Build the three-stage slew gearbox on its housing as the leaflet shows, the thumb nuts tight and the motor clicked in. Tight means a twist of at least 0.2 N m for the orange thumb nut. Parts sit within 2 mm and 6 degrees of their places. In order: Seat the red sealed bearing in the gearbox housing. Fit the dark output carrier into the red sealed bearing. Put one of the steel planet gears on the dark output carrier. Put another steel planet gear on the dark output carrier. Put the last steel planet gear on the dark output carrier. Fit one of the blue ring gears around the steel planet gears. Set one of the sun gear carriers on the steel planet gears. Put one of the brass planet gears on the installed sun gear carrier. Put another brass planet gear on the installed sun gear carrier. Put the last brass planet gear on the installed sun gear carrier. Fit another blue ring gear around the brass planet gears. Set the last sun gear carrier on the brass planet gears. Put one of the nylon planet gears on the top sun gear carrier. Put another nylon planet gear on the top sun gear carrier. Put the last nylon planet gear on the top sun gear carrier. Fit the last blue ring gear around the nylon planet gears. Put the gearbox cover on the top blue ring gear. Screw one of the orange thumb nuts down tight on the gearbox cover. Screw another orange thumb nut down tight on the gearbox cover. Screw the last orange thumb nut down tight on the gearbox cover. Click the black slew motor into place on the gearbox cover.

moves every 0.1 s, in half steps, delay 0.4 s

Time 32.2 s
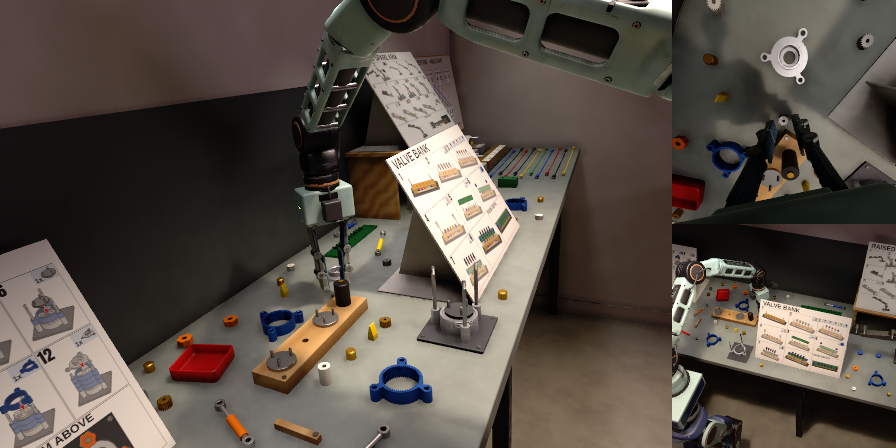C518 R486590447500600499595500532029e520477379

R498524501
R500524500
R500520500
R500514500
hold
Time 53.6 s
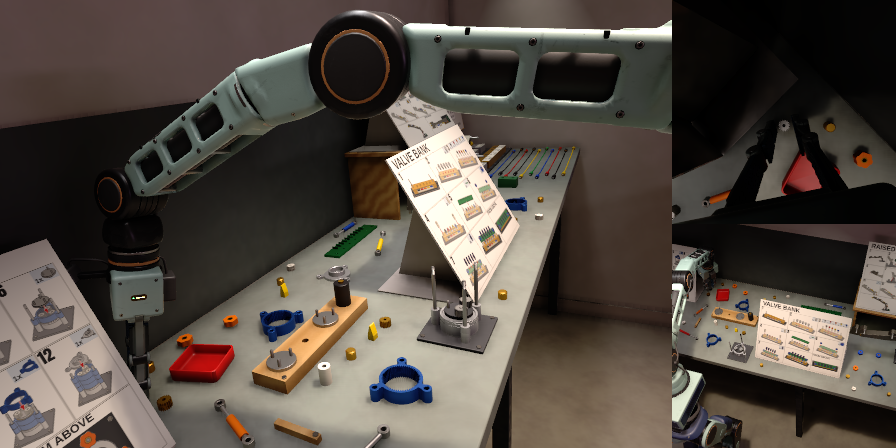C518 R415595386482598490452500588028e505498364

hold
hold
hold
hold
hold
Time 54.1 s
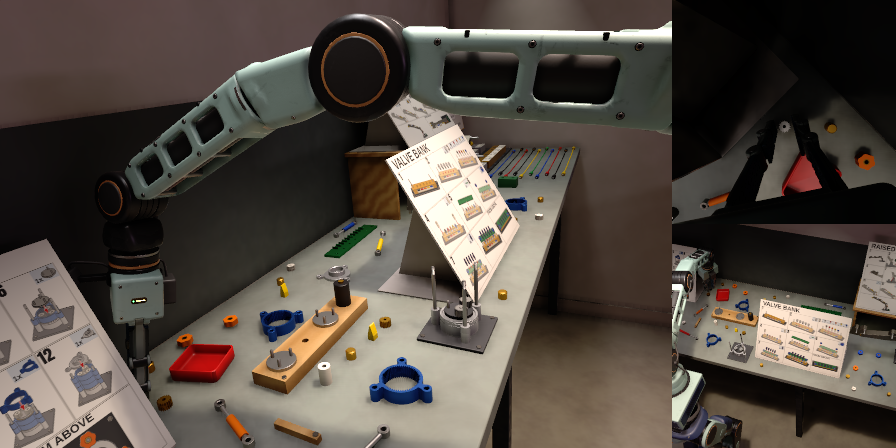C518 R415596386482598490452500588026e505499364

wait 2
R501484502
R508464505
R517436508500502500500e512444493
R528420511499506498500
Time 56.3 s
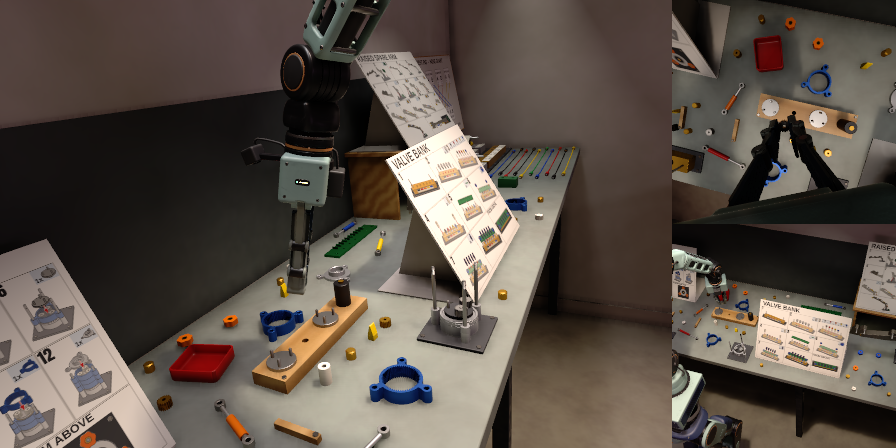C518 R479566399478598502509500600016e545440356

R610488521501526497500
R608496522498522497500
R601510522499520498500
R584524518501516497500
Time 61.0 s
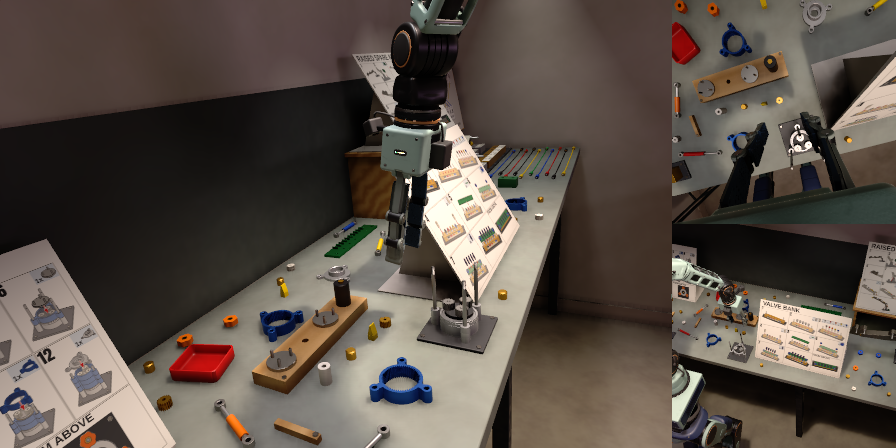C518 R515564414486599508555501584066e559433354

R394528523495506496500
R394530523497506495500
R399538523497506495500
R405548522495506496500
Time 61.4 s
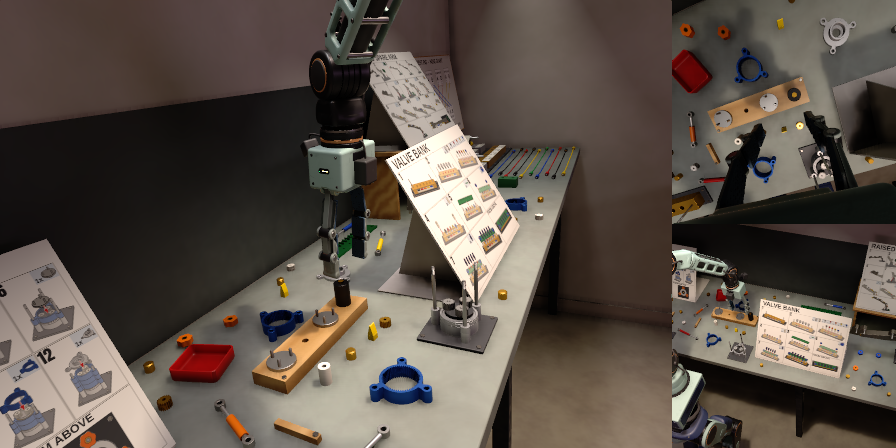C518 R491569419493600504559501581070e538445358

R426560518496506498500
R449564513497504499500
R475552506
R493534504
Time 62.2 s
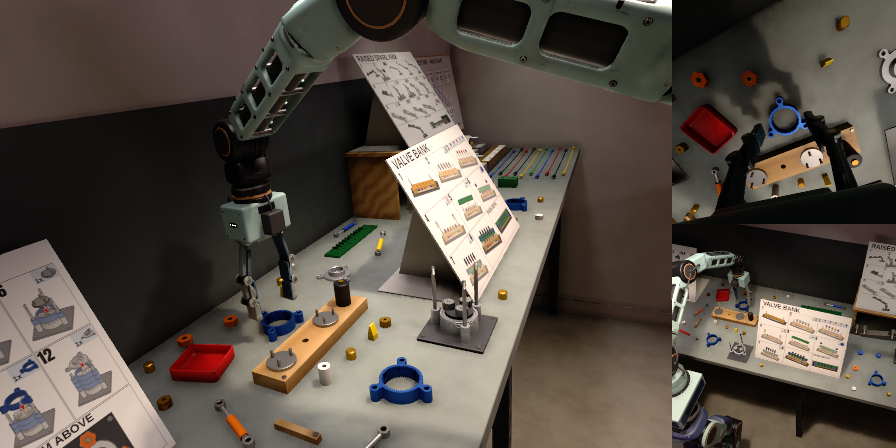C518 R459588426501600499564500577070e514480370

R500500500
hold
hold
R500508500
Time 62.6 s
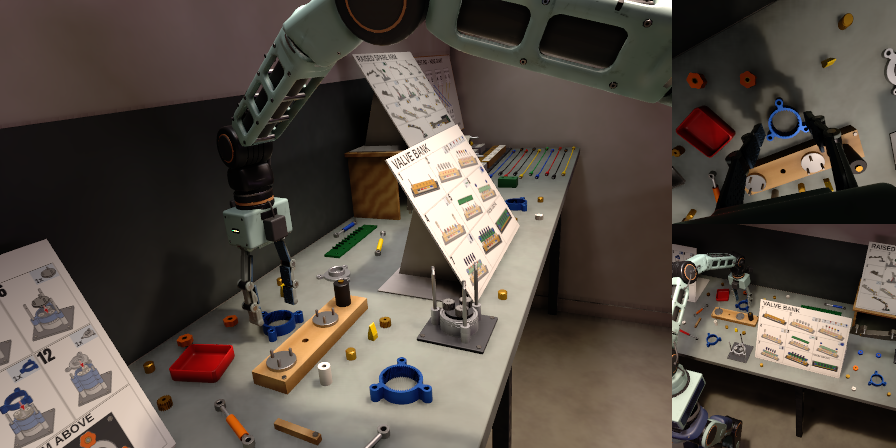C518 R459590427500600499564501577070e513481371

R501516502
R501522502
R500524500
R500520500
R498514501
hold
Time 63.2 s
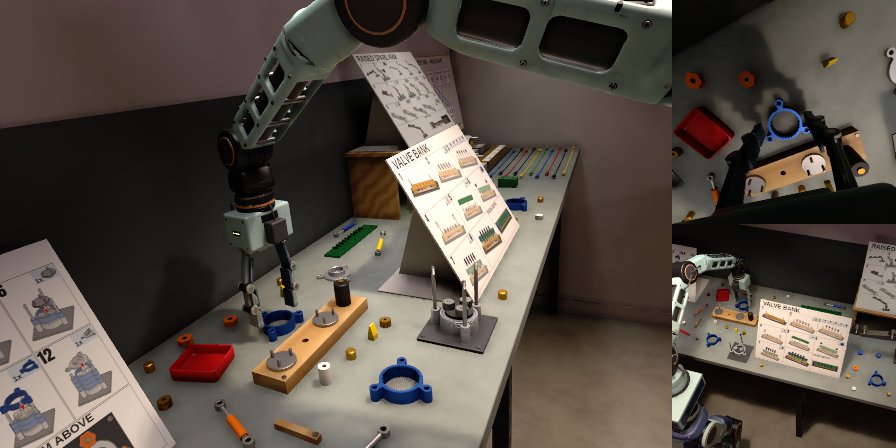C518 R459591427500600499564501577070e513481371

hold
R502500499500500500460
R502500499500500500460
R500500500500500500460
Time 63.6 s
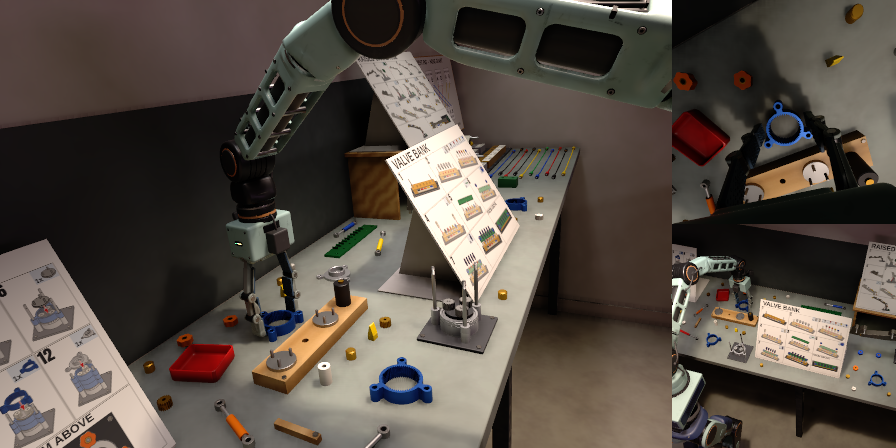C518 R459595427500600499564501577070e512484372

R500500500500500500460
R500500500500500500490
R500500500500500500490
R500500500500500500490
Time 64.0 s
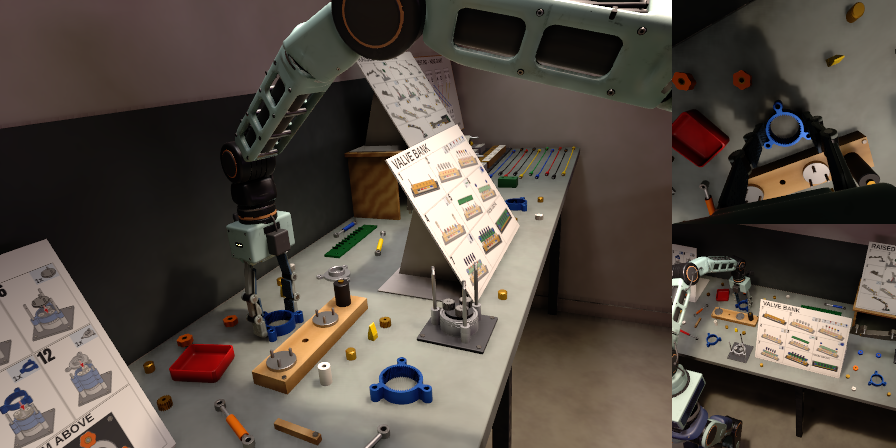C518 R460596427500600499564501577059e512484372

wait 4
R500484500
R500464500
R506434499
R518416496500498500500
R546412490500496500500e531424471
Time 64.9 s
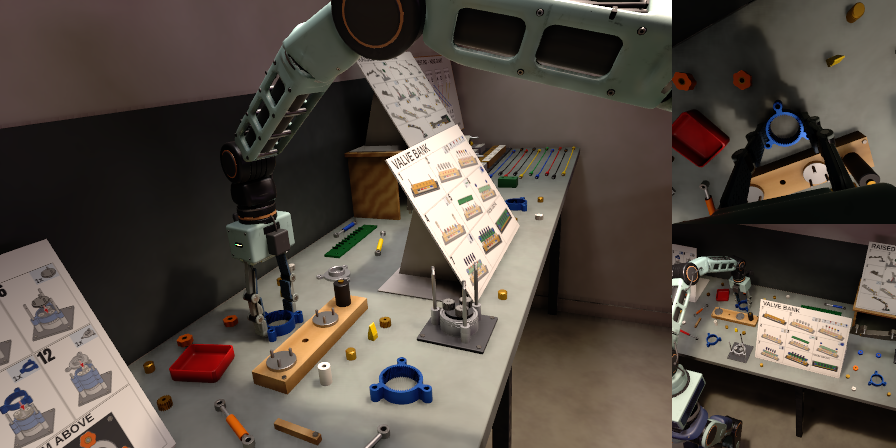C518 R459596427500600499564501577058e512484372

R573426485499496498500
R592442478499494498500
R600456475499494498500
R605466475499494498500
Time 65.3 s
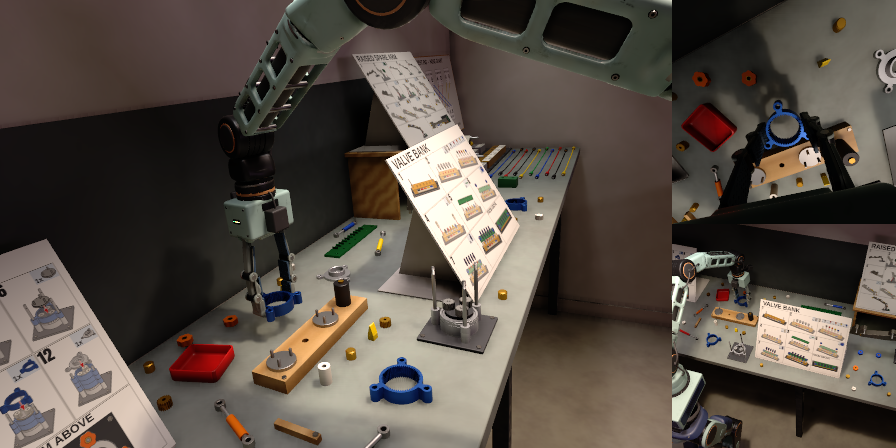C518 R461583426499600499564501577058e516475369

R605472475498494497500
R609474474498494497500
R610474476499494498500
R607474476499494498500
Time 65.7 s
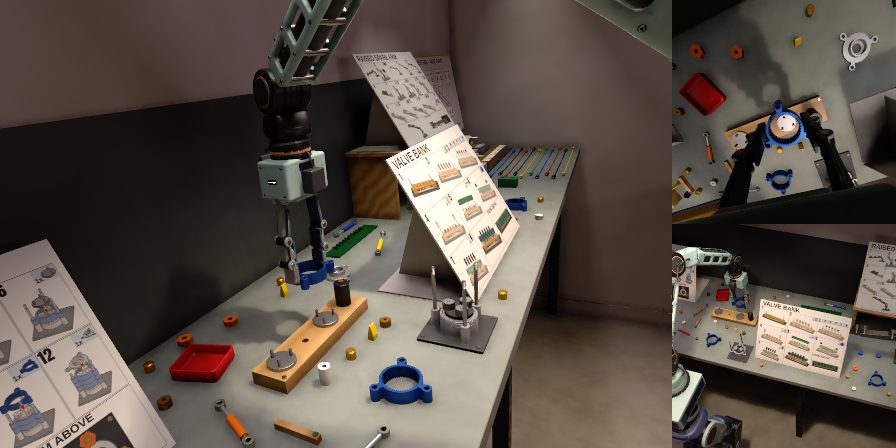C518 R480570422498600500561501580058e527456363

R607476476499494498500
R609482474499494498500
R606490477499494498500
R591506479
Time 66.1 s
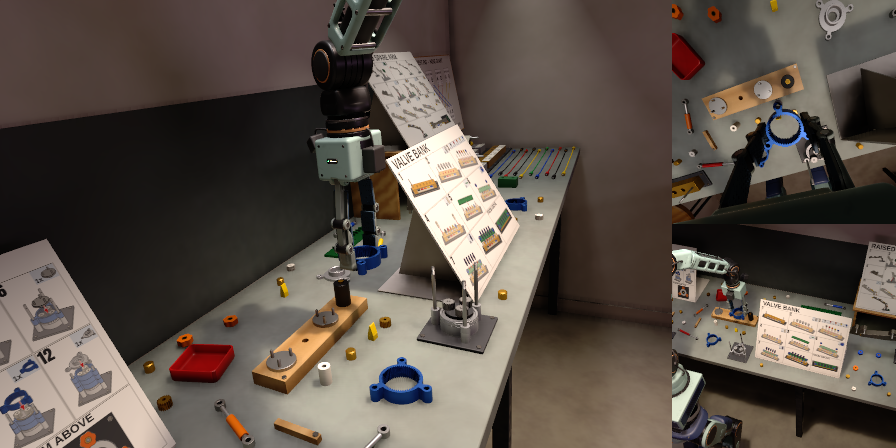C518 R503565416498600499557501582058e542442358

R566522485499498498500
R538530493
R513528499
R501518502e477508505
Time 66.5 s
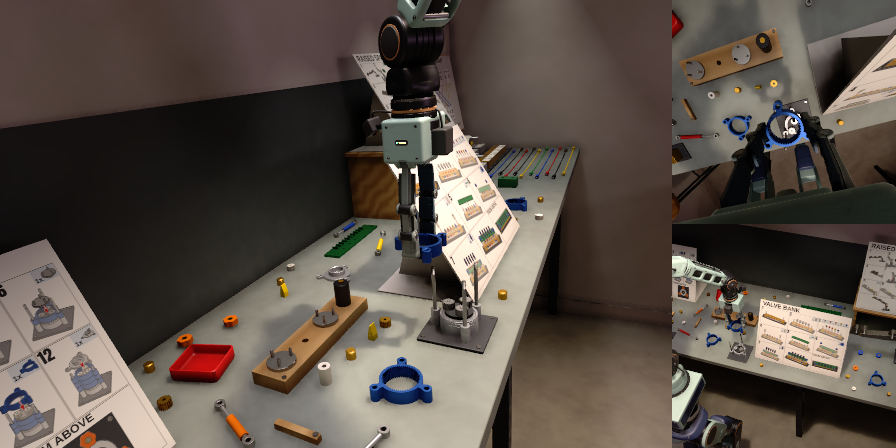C518 R526561410498600499553502585058e558433354

R500510500e484504501
Re496502500
hold
hold
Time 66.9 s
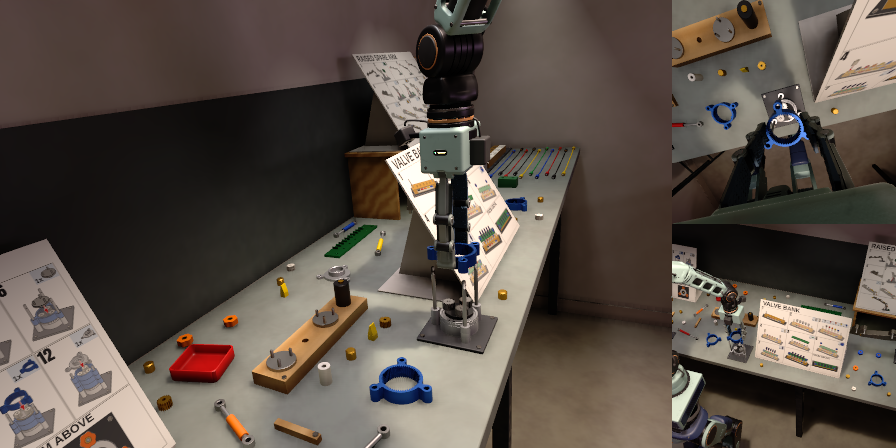C518 R535566408498600499552502585058e561433355

hold
hold
R500506500
R500514500
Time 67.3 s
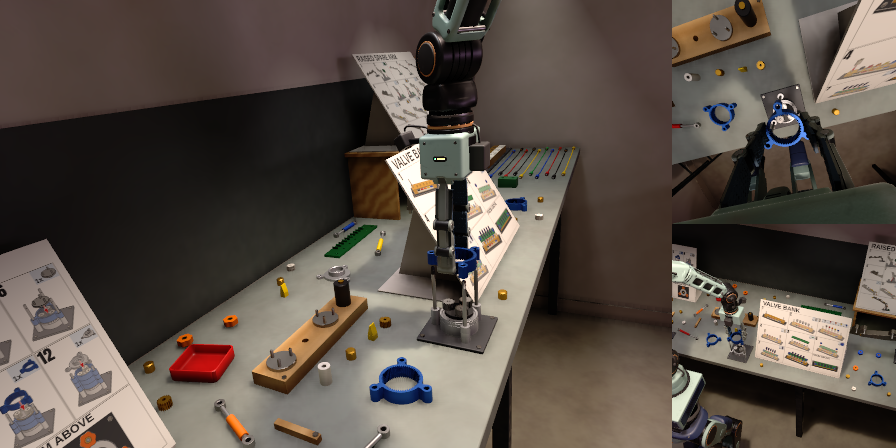C518 R535568408499600499552502585058e559433355

R500524500
R500530500
R500538500
R500544500
R500546500
R500544500
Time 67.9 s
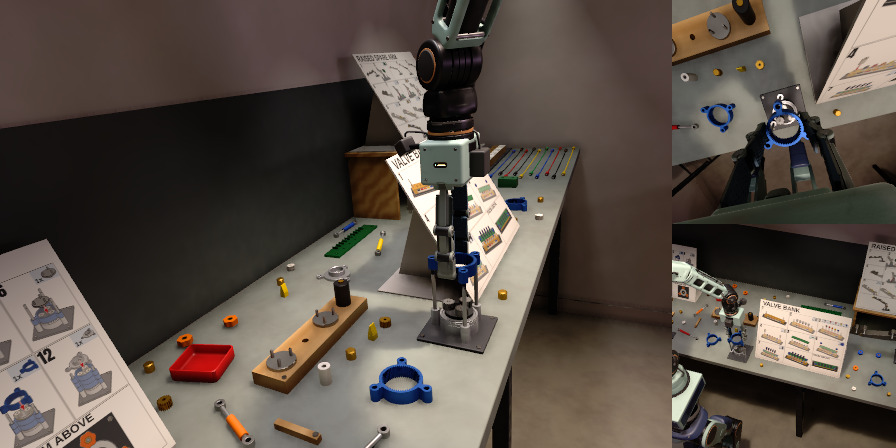C518 R535571408499600499552502585058e557434356

R500538500
R500530500
R500522500
R500518500
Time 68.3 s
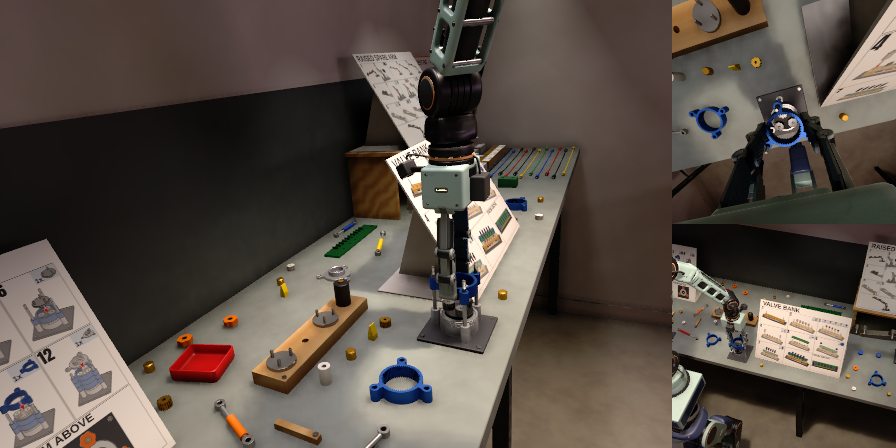C518 R535580408499600499552502585058e551438362

R500510500
hold
hold
R500500500500500500510
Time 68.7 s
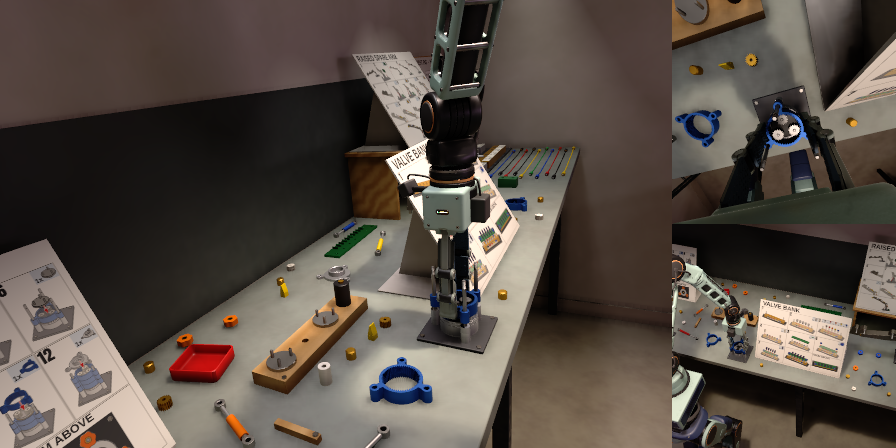C518 R535587408499600499552502585058e548442367

R500500500500500500508
hold
hold
hold
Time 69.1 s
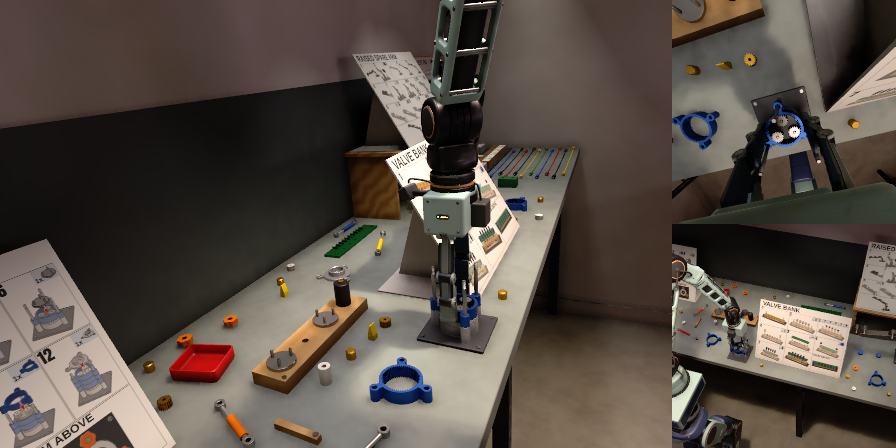C518 R535588409499600499552502585058e548442367

hold
R500486500
R500470500
R500444500
R500426500
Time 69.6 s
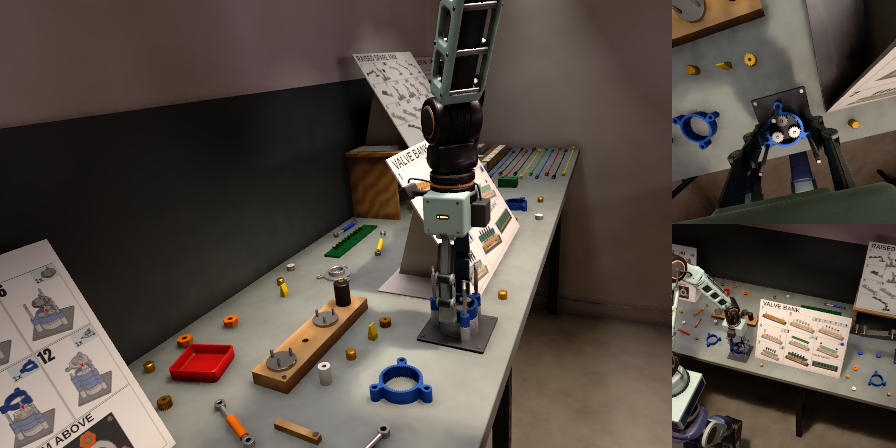C518 R535588409499600499552502585066e548442367

R498418501
R494422501499504498488
R474442507499512498500
R449466508499522498500
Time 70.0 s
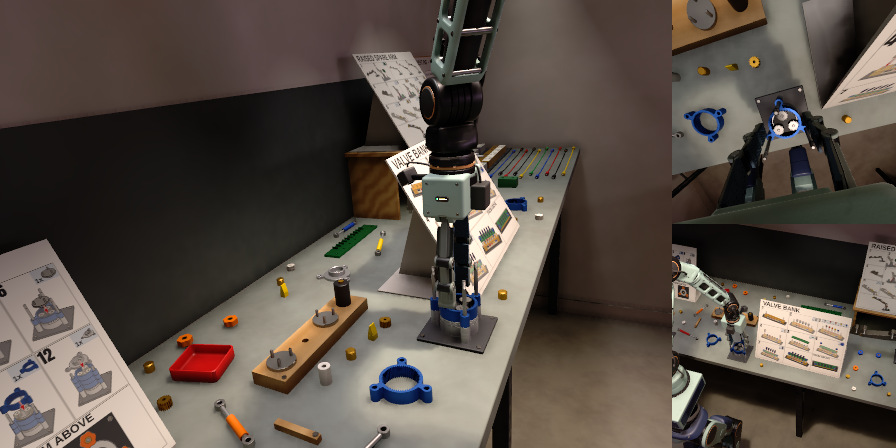C518 R535579409498600499552502585066e551439363

R423490513500534500500
R406508516500546500500
R402520516500554500500
R400526518500560500500e415548499
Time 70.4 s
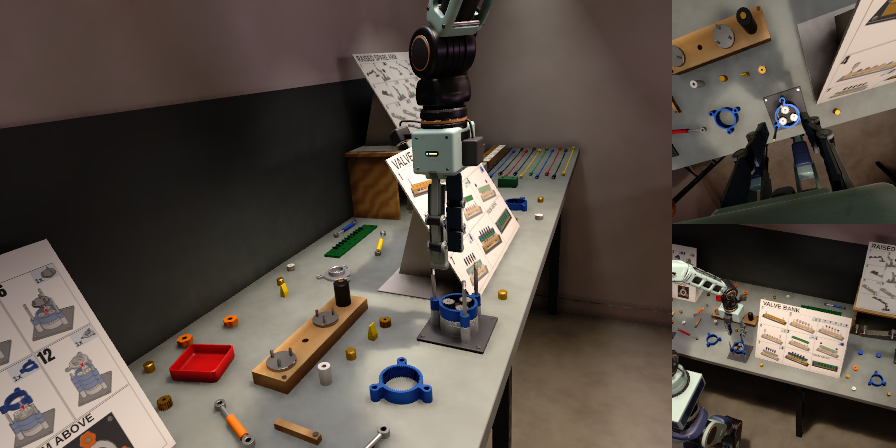C518 R531565409499600499557502582054e559433354

R402528516500562500500
R402532516501560502500
R406536516501556502500
R412542515501550502500
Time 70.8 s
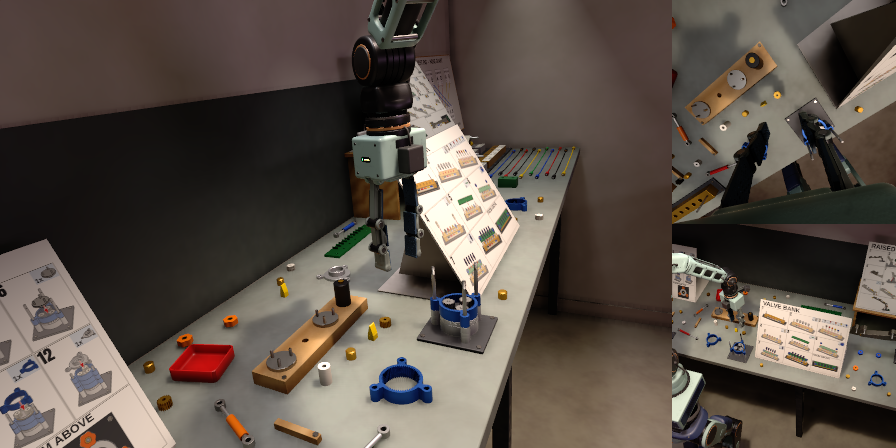C518 R512567412500600499582501557054e546439355

R429546511501538502500
R449550508501528502500
R475540506501514502500
R494528501
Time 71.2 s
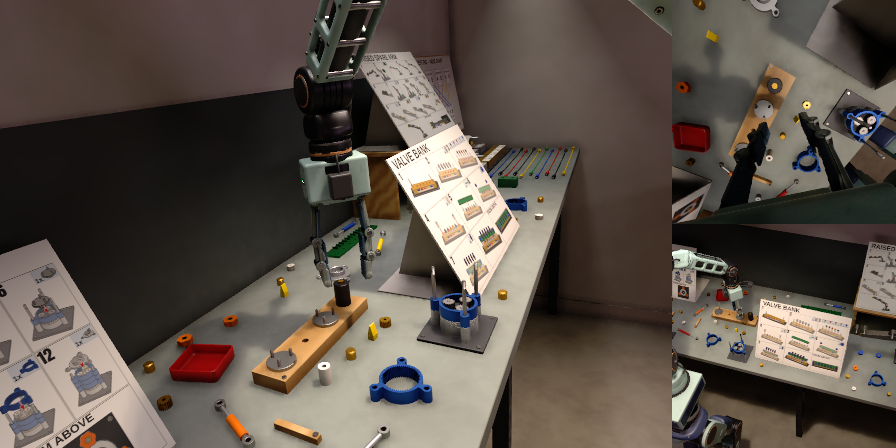C518 R491574416500600499599500516054e528452355

R501516502
R503508501501500502500
hold
hold
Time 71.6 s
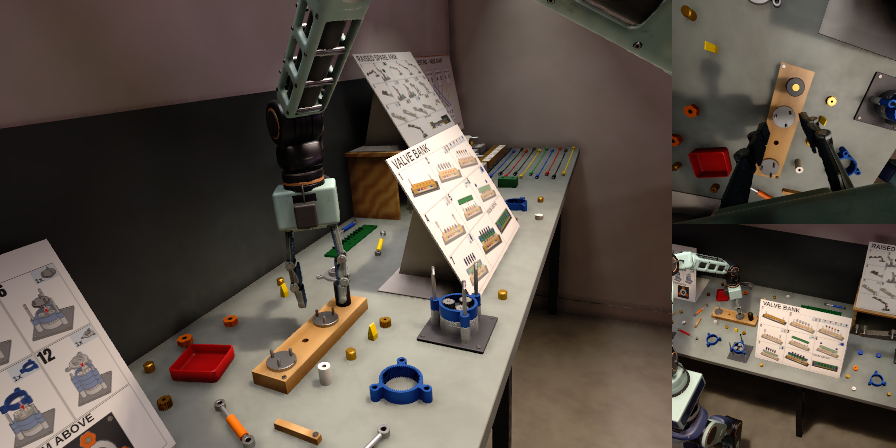C518 R482583418501600499600499499054e519463356

hold
hold
hold
R497510499
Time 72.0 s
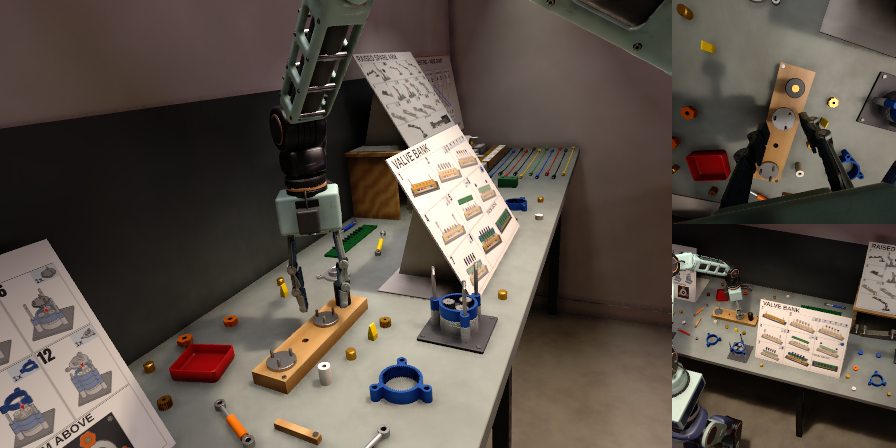C518 R482584418500600499600500499054e518464357

R497520499500502500500
R500526500
R500524500
R502518499
R500510500
R501504502
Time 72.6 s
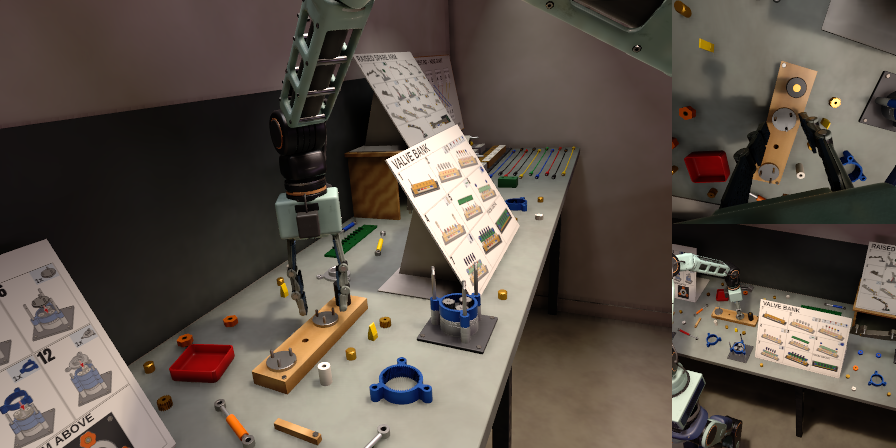C518 R482587417500600499600500499054e518465357

hold
R500500500
R499500498500500500460
R499500498500500500460
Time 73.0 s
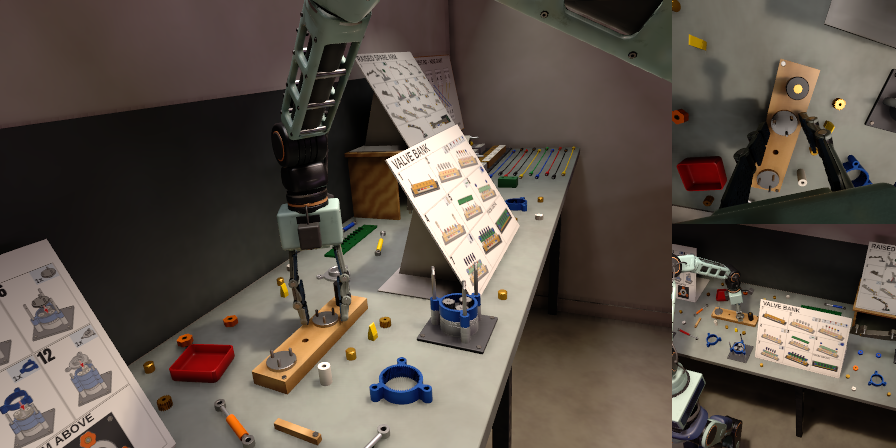C518 R482591417500600499600500498054e517467358

R500500500500500500460
R500500500500500500460
R500500500500500500490
R500500500500500500490
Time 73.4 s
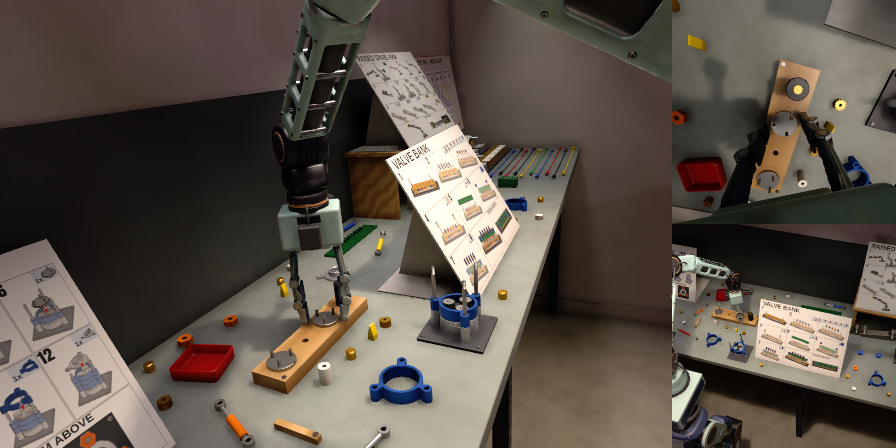C518 R482591418500600499600500498052e517467358

R500500500500500500490
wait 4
R500484500
R503466501
R509442499
R521426496e528456478
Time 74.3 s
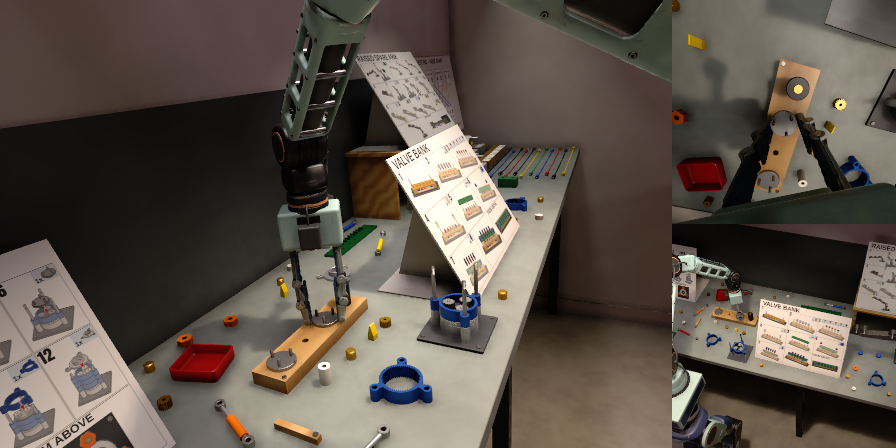C518 R482591417500600499600500498043e517467358

R547420492e541444475
R571430486499498498500e552438477
R588442485e560436479
R594454484e561442481
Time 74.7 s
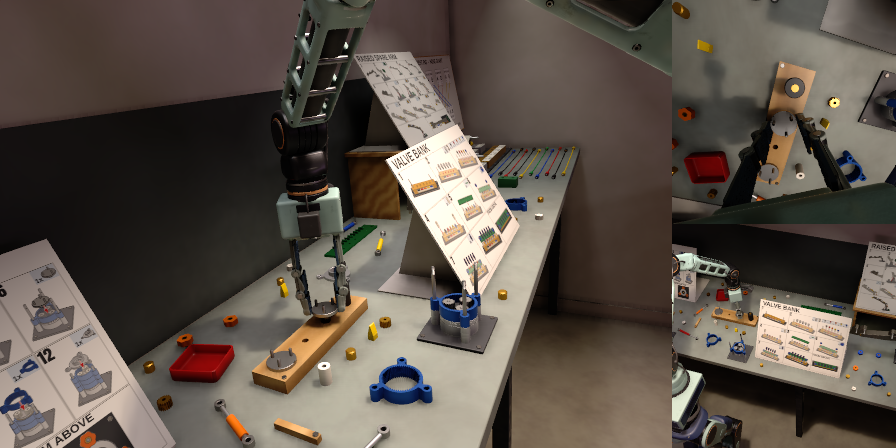C518 R483584417500600500600500498043e519463357

R595464483e562448482
R600468482e566452485
R603472480e569456485
R602478481499498498500
